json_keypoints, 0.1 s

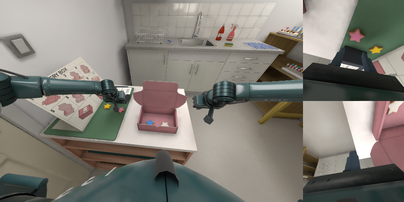R 497 -203 146, 50 0 -87, 0 100 -1, 0. L 562 268 77, 46 11 -88, -22 98 0, 52. Base. Head 6 43. Camera 111 8 535, 72 7 -69, 10 -100 0
{"right": {"points": [437.3, -202.2, 250.0, 497.2, -212.7, 146.1, 497.2, -192.7, 146.0]}, "left": {"points": [506.9, 255.0, 183.2, 554.4, 302.7, 77.5, 570.2, 232.6, 77.4]}, "base": [0.0, 0.0, 0.000], "head": [0.100, 0.758]}

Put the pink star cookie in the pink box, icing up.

{"left": {"points": [506.8, 255.1, 158.2, 554.2, 302.8, 52.5, 570.1, 232.7, 52.4]}, "base": [0.0, -0.2, 0.000]}
